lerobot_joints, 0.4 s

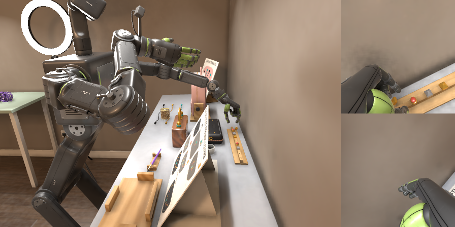R joints 86 38 -51 142 -135 88 -8, 412 -20 508, 46 89 -2, 82 -43 -38, 96, tips 15 -12 123, 21 106 124, 4 106 125, -13 107 122, -28 104 102. L joints 72 48 -89 59 95 -34 11, 642 343 73, 1 -26 -96, -100 0 -1, 16, tips 15 -25 125, 15 -69 125, 7 -43 74, -10 -40 66, -21 -39 60. Torso joints 457. Base. Camera 476 -870 577, -14 93 -35, 99 13 -5
{"right_j1.pos": 85.8, "right_j2.pos": 37.6, "right_j3.pos": -50.5, "right_j4.pos": 142.2, "right_j5.pos": -135.3, "right_j6.pos": 88.5, "right_j7.pos": -8.0, "right_grip.pos": 100, "right_thumb_x.pos": 14.9, "right_thumb_y.pos": -12.0, "right_thumb_z.pos": 123.1, "right_index_x.pos": 21.1, "right_index_y.pos": 105.6, "right_index_z.pos": 124.2, "right_middle_x.pos": 3.9, "right_middle_y.pos": 106.3, "right_middle_z.pos": 125.3, "right_ring_x.pos": -12.5, "right_ring_y.pos": 106.7, "right_ring_z.pos": 121.6, "right_little_x.pos": -28.2, "right_little_y.pos": 104.4, "right_little_z.pos": 102.2, "left_j1.pos": 72.1, "left_j2.pos": 48.4, "left_j3.pos": -89.4, "left_j4.pos": 59.2, "left_j5.pos": 94.8, "left_j6.pos": -33.5, "left_j7.pos": 11.1, "left_grip.pos": 16, "left_thumb_x.pos": 15.0, "left_thumb_y.pos": -25.3, "left_thumb_z.pos": 124.7, "left_index_x.pos": 15.2, "left_index_y.pos": -68.8, "left_index_z.pos": 125.4, "left_middle_x.pos": 6.5, "left_middle_y.pos": -43.3, "left_middle_z.pos": 74.2, "left_ring_x.pos": -10.1, "left_ring_y.pos": -40.4, "left_ring_z.pos": 66.1, "left_little_x.pos": -21.1, "left_little_y.pos": -39.4, "left_little_z.pos": 59.8, "t1.pos": 457.0, "forward.pos": 0.0, "left.pos": 0.0, "turn_left.pos": 0.0}

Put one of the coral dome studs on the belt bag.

{"right_j1.pos": 85.8, "right_j2.pos": 37.6, "right_j3.pos": -50.5, "right_j4.pos": 142.2, "right_j5.pos": -135.3, "right_j6.pos": 88.4, "right_j7.pos": -8.0, "right_grip.pos": 100, "right_thumb_x.pos": 14.9, "right_thumb_y.pos": -12.0, "right_thumb_z.pos": 123.1, "right_index_x.pos": 21.1, "right_index_y.pos": 105.6, "right_index_z.pos": 124.2, "right_middle_x.pos": 3.9, "right_middle_y.pos": 106.3, "right_middle_z.pos": 125.3, "right_ring_x.pos": -12.6, "right_ring_y.pos": 106.7, "right_ring_z.pos": 121.6, "right_little_x.pos": -28.2, "right_little_y.pos": 104.3, "right_little_z.pos": 102.2, "left_j1.pos": 70.6, "left_j2.pos": 46.8, "left_j3.pos": -88.4, "left_j4.pos": 56.2, "left_j5.pos": 95.8, "left_j6.pos": -32.7, "left_j7.pos": 8.8, "left_grip.pos": 16, "left_thumb_x.pos": 14.9, "left_thumb_y.pos": -25.4, "left_thumb_z.pos": 124.7, "left_index_x.pos": 15.1, "left_index_y.pos": -68.9, "left_index_z.pos": 125.0, "left_middle_x.pos": 6.5, "left_middle_y.pos": -43.3, "left_middle_z.pos": 73.7, "left_ring_x.pos": -10.1, "left_ring_y.pos": -40.4, "left_ring_z.pos": 66.1, "left_little_x.pos": -20.7, "left_little_y.pos": -39.5, "left_little_z.pos": 60.0, "t1.pos": 457.1, "forward.pos": 0.0, "left.pos": 0.0, "turn_left.pos": 0.0}
